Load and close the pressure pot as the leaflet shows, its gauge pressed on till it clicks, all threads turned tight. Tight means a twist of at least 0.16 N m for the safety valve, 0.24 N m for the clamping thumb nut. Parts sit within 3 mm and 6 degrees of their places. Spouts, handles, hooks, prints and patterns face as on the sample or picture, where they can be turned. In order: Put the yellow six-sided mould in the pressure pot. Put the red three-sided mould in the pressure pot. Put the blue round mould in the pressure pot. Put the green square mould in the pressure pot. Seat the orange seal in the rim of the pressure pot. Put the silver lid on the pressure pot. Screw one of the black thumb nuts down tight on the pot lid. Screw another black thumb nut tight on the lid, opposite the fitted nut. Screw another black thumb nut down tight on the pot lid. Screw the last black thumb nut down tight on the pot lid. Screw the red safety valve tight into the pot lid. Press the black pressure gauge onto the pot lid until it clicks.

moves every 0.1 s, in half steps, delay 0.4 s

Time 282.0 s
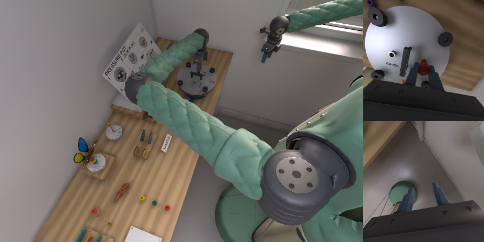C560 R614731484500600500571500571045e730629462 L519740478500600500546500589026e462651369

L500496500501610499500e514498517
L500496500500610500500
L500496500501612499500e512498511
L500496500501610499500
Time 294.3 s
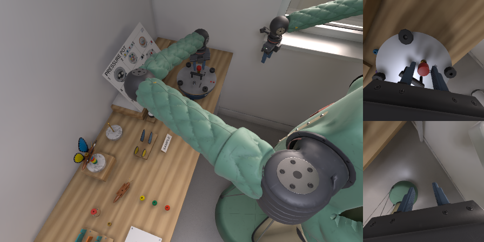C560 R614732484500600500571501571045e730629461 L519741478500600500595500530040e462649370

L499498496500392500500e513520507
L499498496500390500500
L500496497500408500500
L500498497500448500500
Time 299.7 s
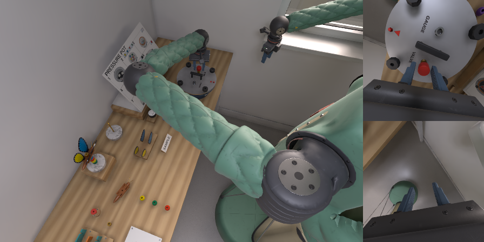C560 R614731484500600500571501571045e730629461 L519742478500600500400500498039e462643371

L500498497500392500500
L500496497500394500500e513514510
L500498494500394500500
L500496497500390500500e513514510
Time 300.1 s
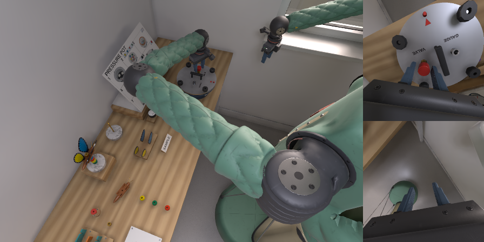C560 R614731484500600500571501571045e730629462 L519741478500600500431500427039e462644371

L500498497500392500500
L499494499500392500500e511512508
L500498497500392500500
L500496497500392500500e513516510
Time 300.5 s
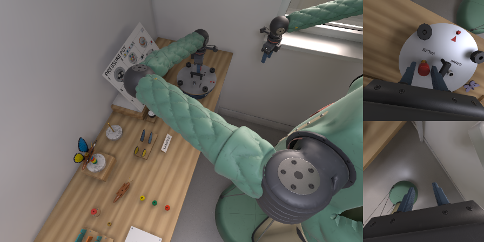C560 R614731484500600500571501571045e730629462 L519741478500600500502500400039e462645371

L500498497500394500500
L499496496500392500500e511516508
L499498496500392500500
L500496497500394500500e513514510
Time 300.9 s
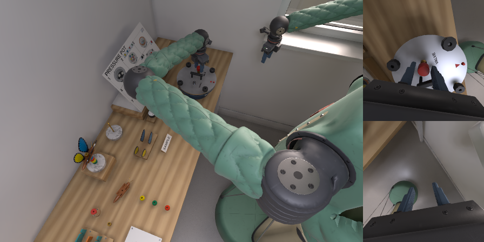C560 R614732484500600500571501571045e730629461 L519741478500600500572500431039e462647370

L500498497500392500500
L500496497500394500500
L501498496500390500500e511520505
L500496497500394500500
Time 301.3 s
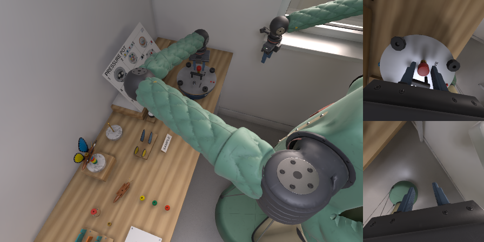C560 R614731484500600500571501571045e730629461 L519741478500600500600500503039e462648370

L500496497501394501500e513512510
L499498496500408500500
L500496497501450499500
hold
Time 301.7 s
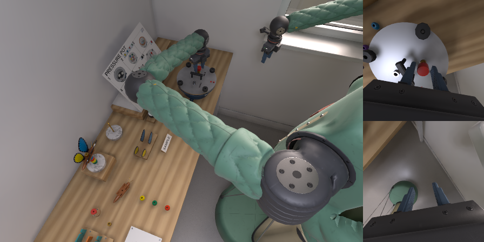C560 R614732484500600500571501571045e730629461 L519741478500600500569500573039e462650369

L500496497500498500500
L499498496500500500461
hold
hold
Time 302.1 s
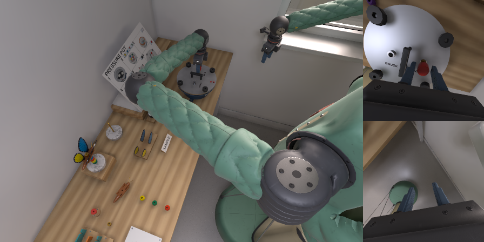C560 R614732484500600500571501571045e730629461 L519741478500600500524500597039e462651369

L500496497
hold
hold
L500496497500516500500
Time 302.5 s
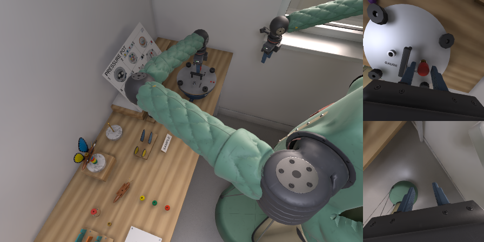C560 R614731484500600500571501571045e730629461 L519741478500600500524500597027e462652369

L500496497501556501500
L500496497501590501500e514496517
L500496497500604500500
L501496499500606500500e516494518
L501496499500608500500
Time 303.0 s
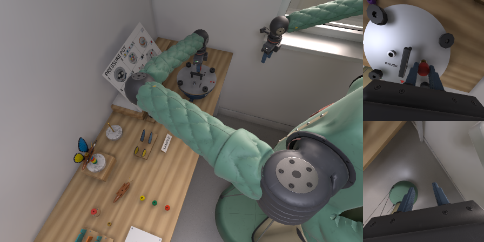C560 R614732484500600500571501571045e730629461 L519741478500600500532500595026e462652369

L501496499500608500500
L500496497501606501500e513502512
L500496497501608501500e513498512
L501496499500606500500e514496514
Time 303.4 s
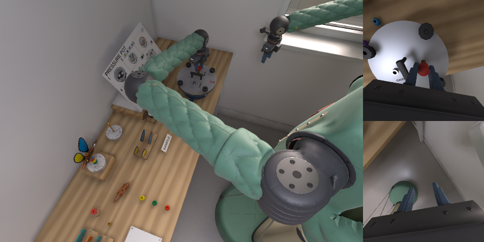C560 R614732484500600500571500571045e730629461 L519742478500600500588500547026e462649370

L501496499500606500500
L501496499501606501500e513500512
L501496499500608500500
L501496499500606500500e514500514
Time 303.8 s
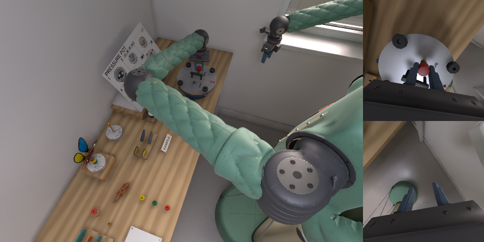C560 R614731484500600500571501571045e730629462 L519742478500600500596500471026e462647370

L501496499501604499500
L501496499501608499500e513502512
L501496499501606499500
L501496499501606499500
